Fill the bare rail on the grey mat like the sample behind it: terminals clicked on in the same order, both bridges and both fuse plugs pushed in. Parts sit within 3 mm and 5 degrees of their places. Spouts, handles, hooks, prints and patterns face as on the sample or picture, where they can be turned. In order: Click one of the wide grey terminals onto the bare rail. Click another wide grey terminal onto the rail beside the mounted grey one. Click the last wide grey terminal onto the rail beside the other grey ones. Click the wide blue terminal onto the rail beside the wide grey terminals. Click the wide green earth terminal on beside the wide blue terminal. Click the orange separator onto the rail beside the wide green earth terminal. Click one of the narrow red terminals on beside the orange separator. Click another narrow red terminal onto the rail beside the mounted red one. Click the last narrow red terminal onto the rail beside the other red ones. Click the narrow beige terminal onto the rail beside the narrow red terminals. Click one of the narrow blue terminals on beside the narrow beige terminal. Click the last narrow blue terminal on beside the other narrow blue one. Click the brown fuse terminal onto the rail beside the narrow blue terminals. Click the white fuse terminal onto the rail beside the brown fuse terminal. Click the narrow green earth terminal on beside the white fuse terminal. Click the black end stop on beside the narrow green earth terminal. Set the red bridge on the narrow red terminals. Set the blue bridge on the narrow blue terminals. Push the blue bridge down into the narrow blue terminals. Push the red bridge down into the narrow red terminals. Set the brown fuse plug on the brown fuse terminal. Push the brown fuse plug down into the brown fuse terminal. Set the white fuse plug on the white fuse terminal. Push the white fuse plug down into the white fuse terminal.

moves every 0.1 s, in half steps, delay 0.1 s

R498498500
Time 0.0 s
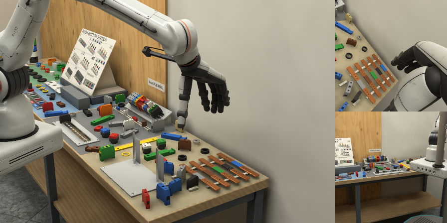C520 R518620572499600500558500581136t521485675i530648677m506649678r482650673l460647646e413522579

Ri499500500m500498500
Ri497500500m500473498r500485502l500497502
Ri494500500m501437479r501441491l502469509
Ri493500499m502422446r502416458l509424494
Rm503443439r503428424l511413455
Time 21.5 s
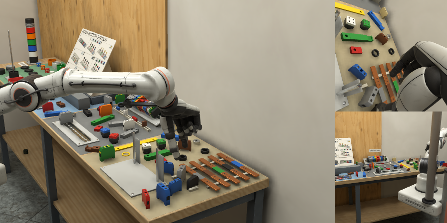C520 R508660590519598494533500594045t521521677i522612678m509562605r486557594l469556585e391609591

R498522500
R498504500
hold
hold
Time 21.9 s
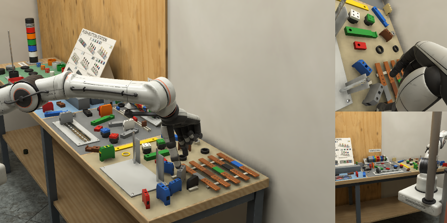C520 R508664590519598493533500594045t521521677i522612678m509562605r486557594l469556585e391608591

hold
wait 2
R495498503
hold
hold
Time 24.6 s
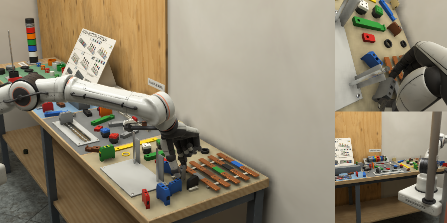C520 R507674588520598493532501595033t521529676i522605677m509562605r486557594l470556584e390607590

Rt501519497i502481497m500500496r500501496l501501497
Rt502527494i503473494
R498496500m500500495r500500496l501501496
R498482500t502527494i503474494m500500496r500500496l501501496
R496462501m500500496r500500496
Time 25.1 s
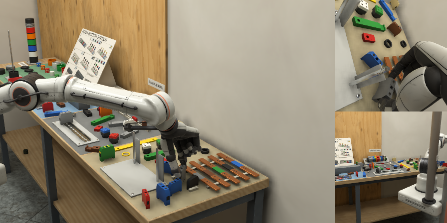C520 R507674588520598493532501595030t521531676i522602677m509562599r486557589l470557580e390607590

R494436501m500500496r500501496l500501497
R494416501500502500500m500500496r500501496l500501497
R491400504500504502500m500500496r500501496l500501497
R486396511500506502500m500500496r499501496l500501497
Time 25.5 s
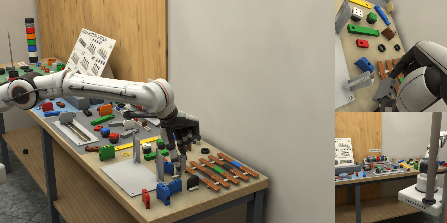C520 R507659588520598492533501594029t521531676i522602678m509562594r486558584l470558576e390606590

R475406524500506500500
R465420535500506500500m500501497r499502498l500501498
R456436543500508500500
R452458550500508500500
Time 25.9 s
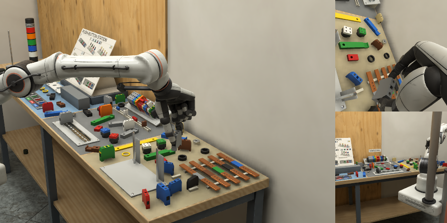C520 R501640594520598492537500593030t521531676i522602678m509562590r486559581l469559573e381589595

R445470556500508500500m500501499r500502499
R437480566500508500500
R431490575500508500500
R424496581500510502500
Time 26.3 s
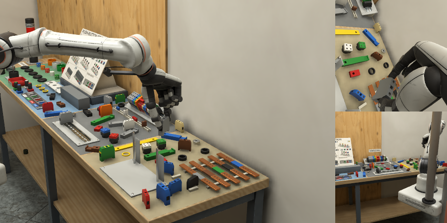C520 R489635607519598490543500590030t521531676i522602678m509564589r486561580l469559572e364570604

R422496581500512502500
R424496581500512502500
R424498581500510502500
R424498579500510500500
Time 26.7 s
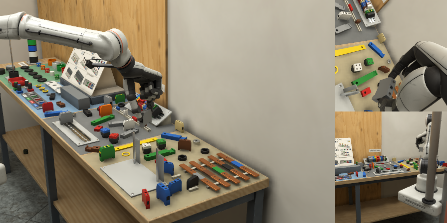C520 R473635625518598488551501586030t521531676i522602678m509564589r486561580l469559572e346559611

R424496581502512500500
R422496581502512502500
R422498581500512502500
R424498581500512500500
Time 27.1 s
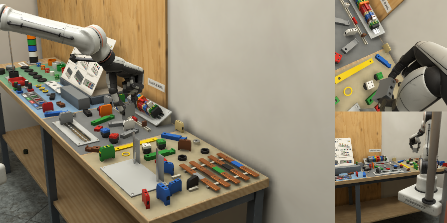C520 R457635642517598487559500581030t521531676i522602678m509564589r486561580l469559572e328553615

R426496580500512500500
R426496580500510502500
R424498581500510502500
R424498581502512502500
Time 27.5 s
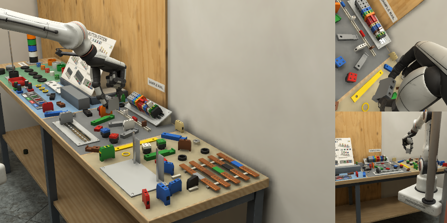C520 R441635659516598485566501575030t521531676i522602678m509564589r486561580l469559572e314552615

R424498581502512502500
R426498580500512502500
R424500581500512502500
R424498581502512502500
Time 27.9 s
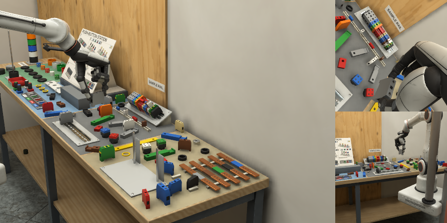C520 R425635677515597483573501569030t521531676i522602678m509564589r486561580l469559572e307552611

R424498581502510502500
R424500581500510502500
R424504581500510502500
R428514578502510502500
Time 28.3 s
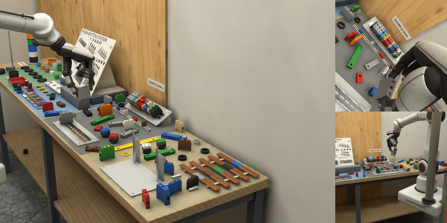C520 R409635694514597482578500562030t521531676i522602678m509564589r486561580l469559572e307552609

R431528573502510502500
R439552565500508502500t503526494
R451572554500508502500
R465588537501508504500
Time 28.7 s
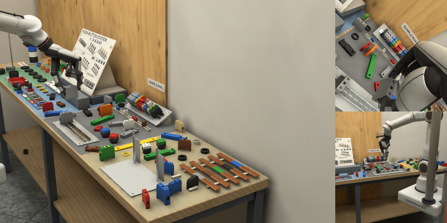C520 R395643710513597481582500557030t521531676i522602678m509564589r486561580l469559572e312552615

R479596523500506502500
R491586512502504502500
R493572506
R497550503
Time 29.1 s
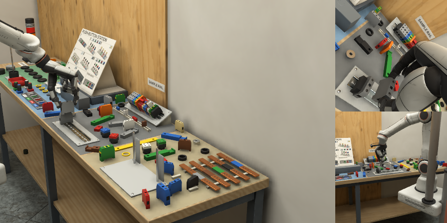C520 R391664715511598481585501553030t522531676i522602678m509564589r486561580l469559572e317553625

R498532500
R500514500
hold
hold
